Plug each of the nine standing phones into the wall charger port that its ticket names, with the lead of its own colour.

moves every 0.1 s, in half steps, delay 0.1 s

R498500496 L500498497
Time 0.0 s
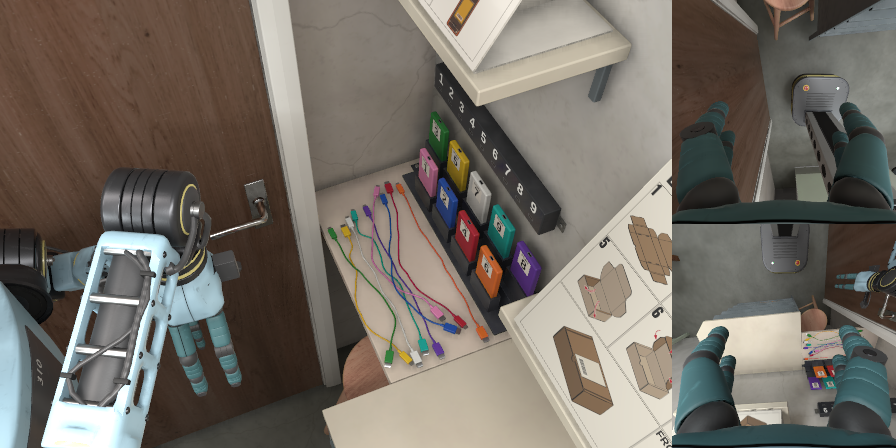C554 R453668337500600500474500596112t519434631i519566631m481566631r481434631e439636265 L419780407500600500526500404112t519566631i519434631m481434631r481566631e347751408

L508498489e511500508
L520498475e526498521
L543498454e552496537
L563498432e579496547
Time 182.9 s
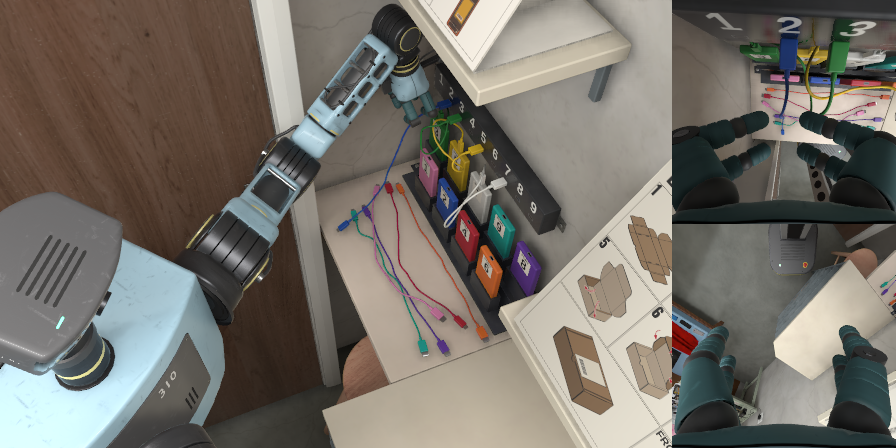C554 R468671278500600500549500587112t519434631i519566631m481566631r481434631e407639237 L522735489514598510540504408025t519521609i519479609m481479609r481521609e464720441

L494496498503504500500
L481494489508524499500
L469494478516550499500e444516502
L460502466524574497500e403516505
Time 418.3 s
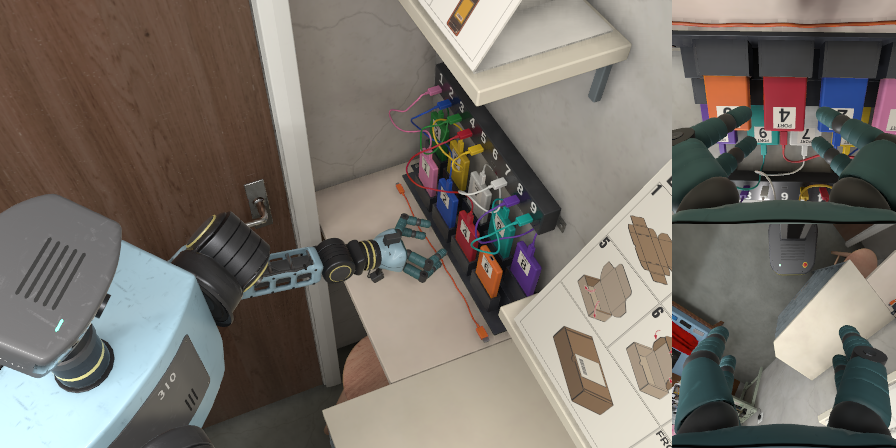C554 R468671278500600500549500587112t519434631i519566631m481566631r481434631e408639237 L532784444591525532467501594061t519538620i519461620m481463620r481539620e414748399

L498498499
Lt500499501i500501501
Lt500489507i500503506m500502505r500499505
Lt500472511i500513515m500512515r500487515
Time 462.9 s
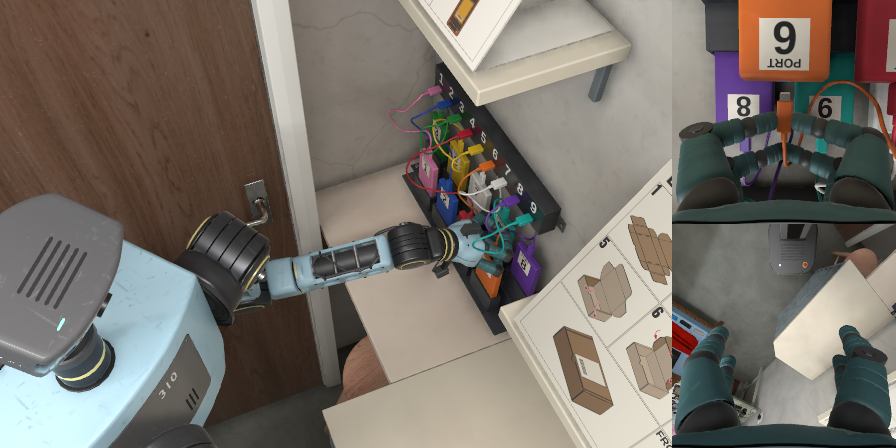C554 R468671278500600500549500587112t519434631i519566631m481566631r481434631e408639237 L564765431587540530467501594006t519511607i519489607m481495609r481505609e441756405

L497502498502500497500
L495506497
L495508497501502496500
L497506498
hold
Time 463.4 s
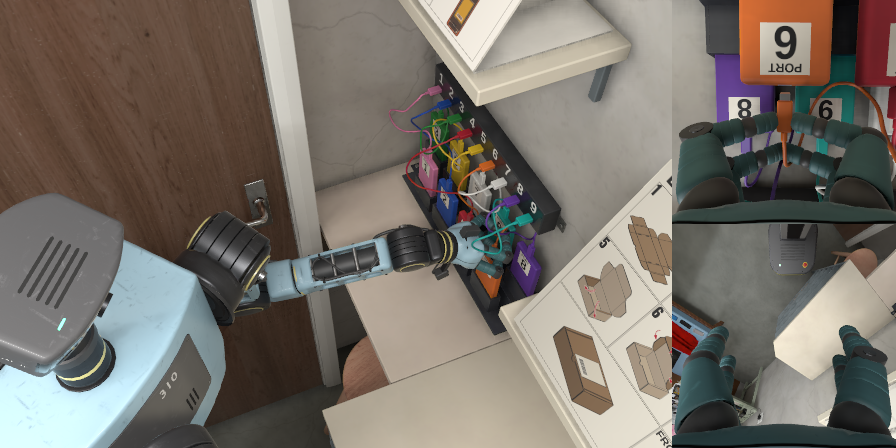C554 R468671278500600500549500587112t519434631i519566631m481566631r481434631e408639237 L564766431587538530467501594006t519511607i519489607m481495609r481505609e441756404

hold
hold
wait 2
L496500499
hold
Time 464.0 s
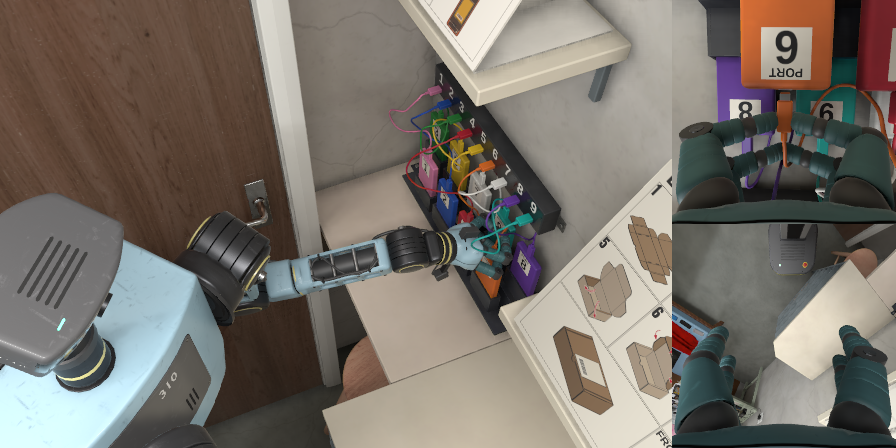C554 R468671278500600500549500587112t519434631i519566631m481566631r481434631e408639237 L564766431588538530467501595006t519511607i519489607m481495609r481505609e440756404

L496502499
L496504499
L497506500
L497506500
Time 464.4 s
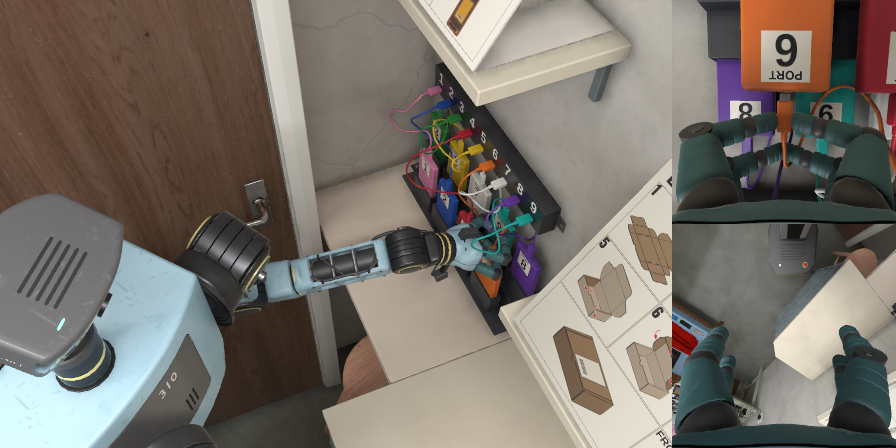C554 R468671278500600500549500587112t519434631i519566631m481566631r481434631e408639237 L564767431588538530467501595006t519511607i519489607m481495609r481505609e440756404

L497510500
L500512500
L500516503
L500520503
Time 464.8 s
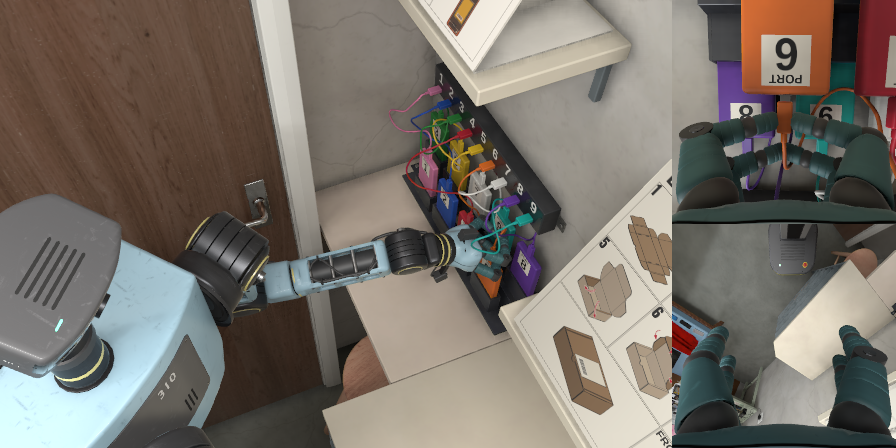C554 R467671278500600500549500587112t519434631i519566631m481566631r481434631e408639237 L563768430588538530468501595006t519511607i519489607m481495609r481505609e440756404

L502522504
L502524504
hold
L504522505
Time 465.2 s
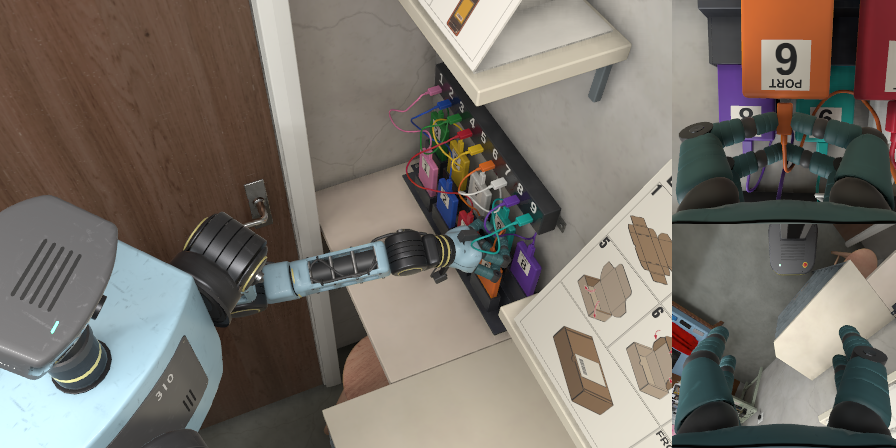C554 R467671278500600500549500587112t519434631i519566631m481566631r481434631e408639237 L563768430588537530468501595006t518511607i519489607m481495609r481505609e440756404

hold
hold
hold
L497506500i500516486m500518482r500482482
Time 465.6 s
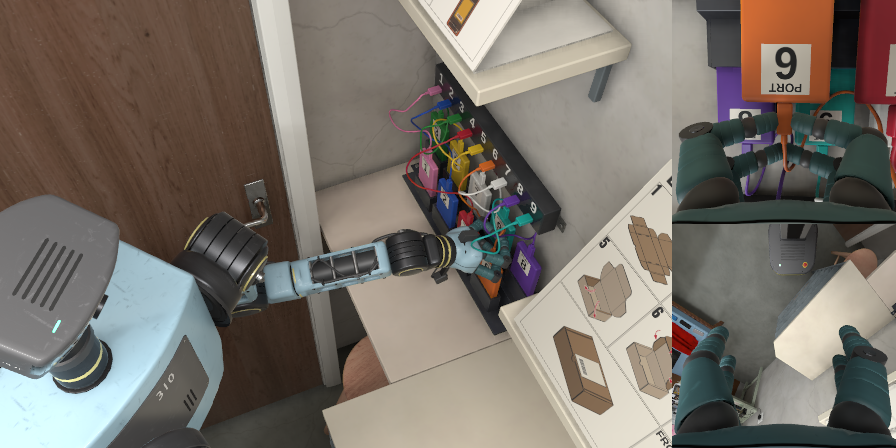C554 R467671278500600500549500587112t519434631i519566631m481566631r481434631e408639237 L564769431588538530468501595006t518511607i519489607m481495609r481505609e441756404

L496498499t500494496i500510492m500510489r500490489
L498496499t500505501i500497500m500494498r500506498
L498498499501500498500t500513503i500487503m500481501r500519501
Lt500514503i500485503m500481502r500519502
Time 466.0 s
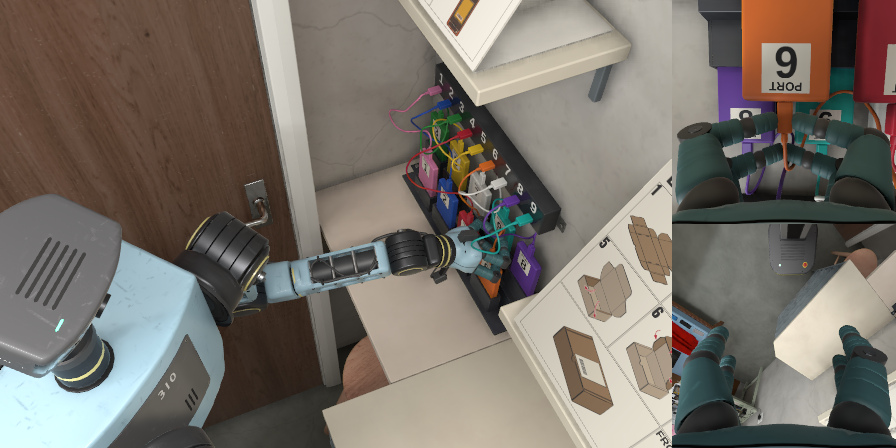C554 R468671278500600500549500587112t519434631i519566631m481566631r481434631e408639237 L564769431587538530467501595011t518514607i519487607m481493608r481507608e440756404

Lm500485502r500515502
L491494499t500503500i500494500
L486494495i500498500
L477498491
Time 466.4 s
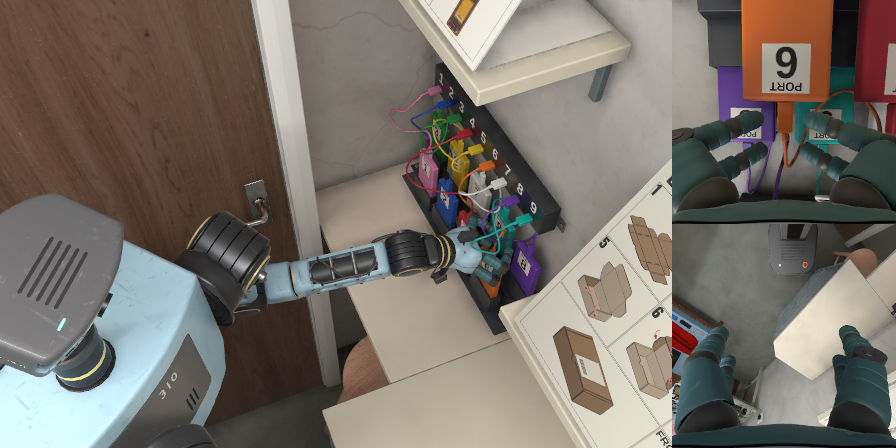C554 R468671278500600500549500587112t519434631i519566631m481566631r481434631e408639237 L563769430588538530468501595034t518525609i519475610m481475610r481525610e439756403

L467502484
L459512475
L458520470
L466518476e467492498
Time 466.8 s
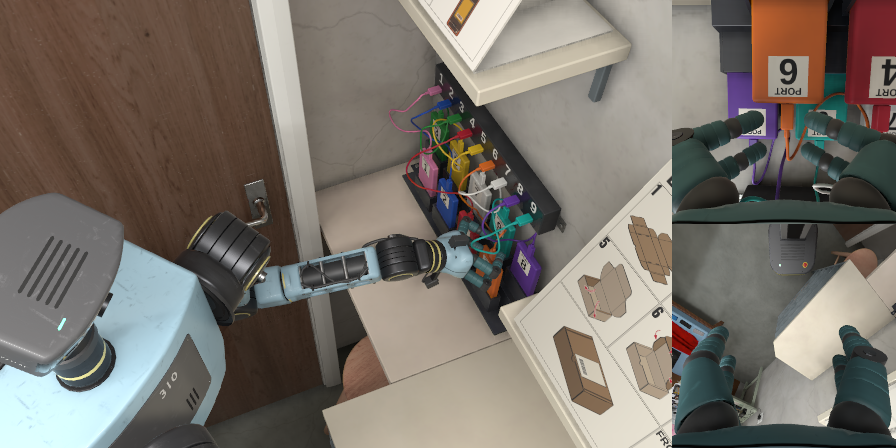C554 R468671278500600500549501587112t519434631i519566631m481566631r481434631e408639237 L558770428588538530468501595034t518525609i519475610m481475610r481525610e435756401

L480512486e477478543
Le486464581
Le496452598
L492504497t500505505i500495505m500495504r500505504e498450592
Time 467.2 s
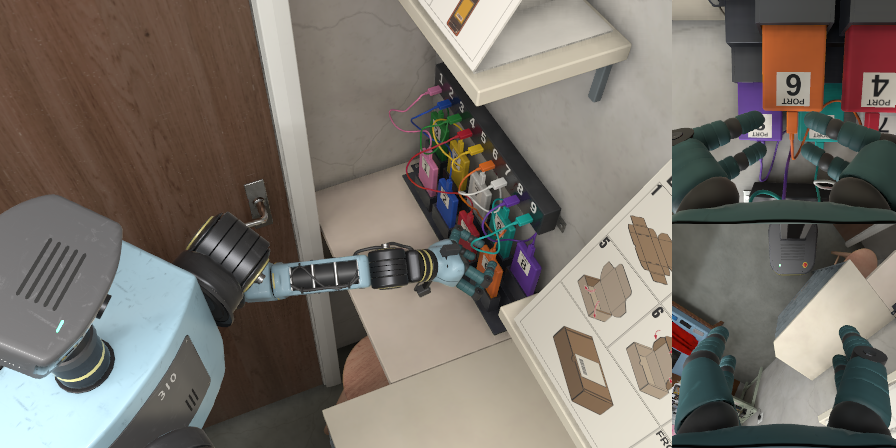C554 R468671278500600500549500587112t519434631i519566631m481566631r481434631e408639237 L555772425588537530467501594034t518525609i519475610m481475610r481525610e431754405

L476518485t500511510i500487511m500487510r500513510e482466549
L453534473e461486499
L431540465t500508506i500492506m500492506r500508506
L414538463
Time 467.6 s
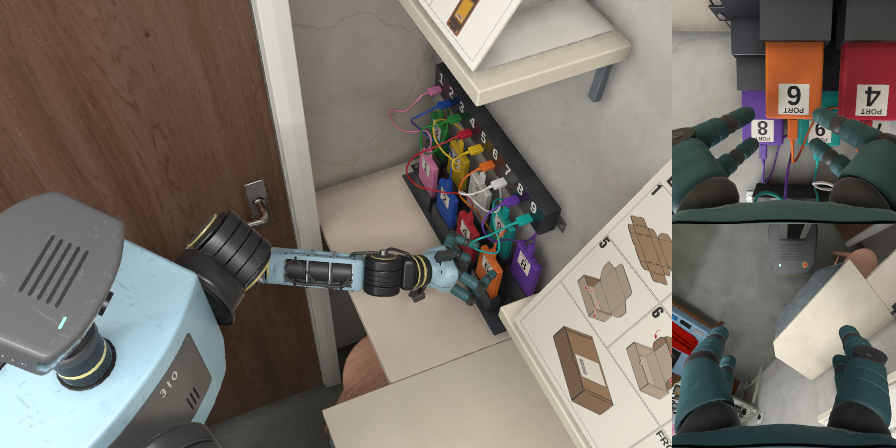C554 R468671278500600499549501587112t519434631i519566631m481566631r481434631e408639237 L550776422588538530467501595057t518536619i519463620m481463619r481537619e425748412

L405526461t500502501
L402516462
L413506467
L430500474
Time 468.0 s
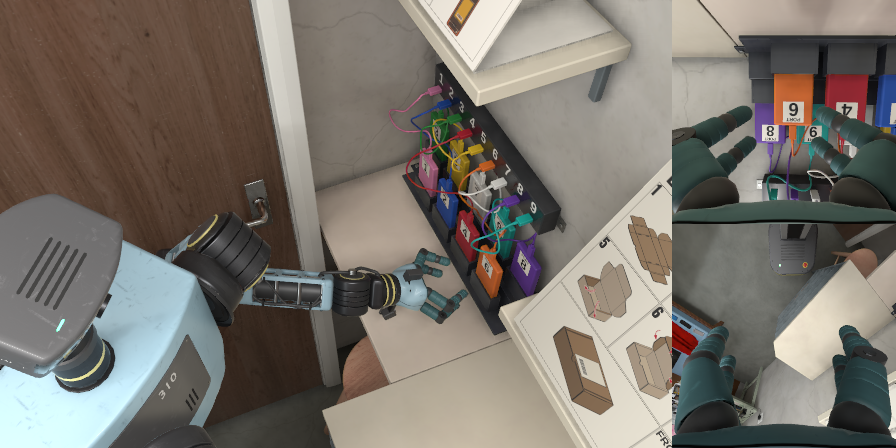C554 R468671278500600500549500587112t519434631i519566631m481566631r481434631e408639237 L536780417588538530467501595060t518538620i519462620m481462620r481538620e415747405

L456500486
L477500494
hold
hold
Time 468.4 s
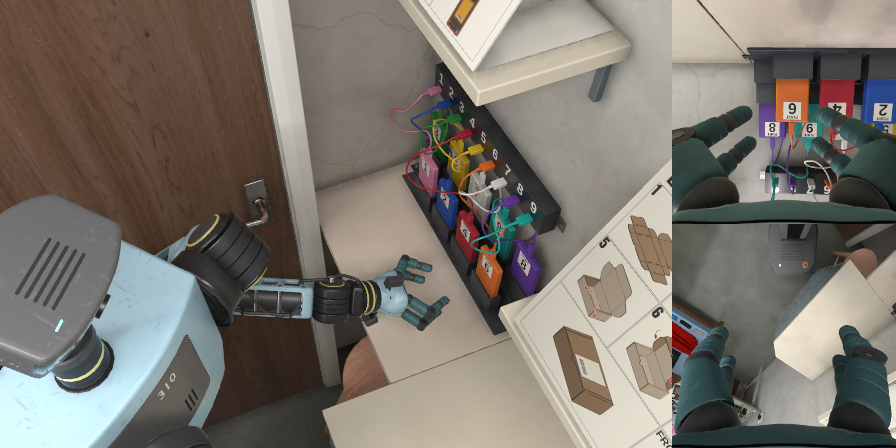C554 R468671278500600500549500587112t519434631i519566631m481566631r481434631e408639237 L529780414588537530468501595060t518538620i519462620m481462620r481538620e406743398

hold
hold
hold
hold
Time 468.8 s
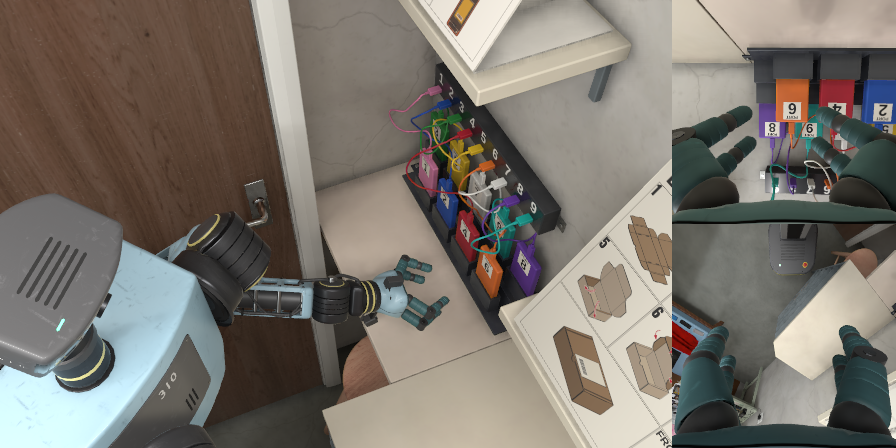C554 R468671278500600500549500587112t519434631i519566631m481566631r481434631e408639237 L529780414588537530468501595060t518538620i519462620m481462620r481538620e406743398

hold
hold
hold
hold
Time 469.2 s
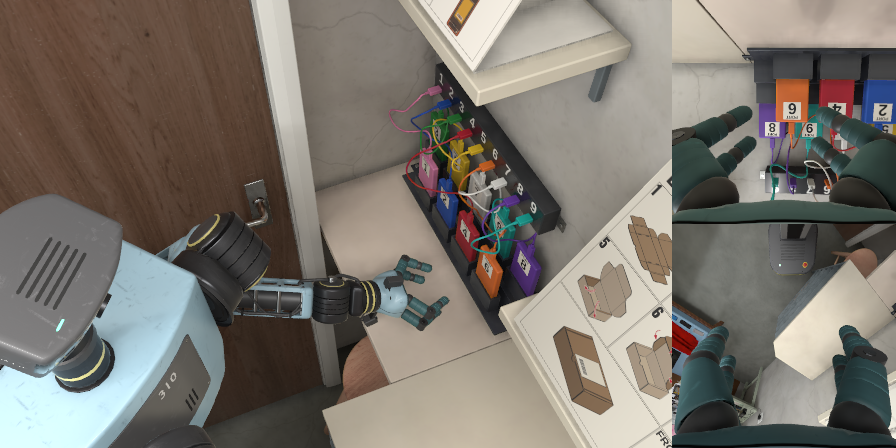C554 R468671278500600500549500587112t519434631i519566631m481566631r481434631e408639237 L529780414588537530468501595060t518538620i519462620m481462620r481538620e406743398

done
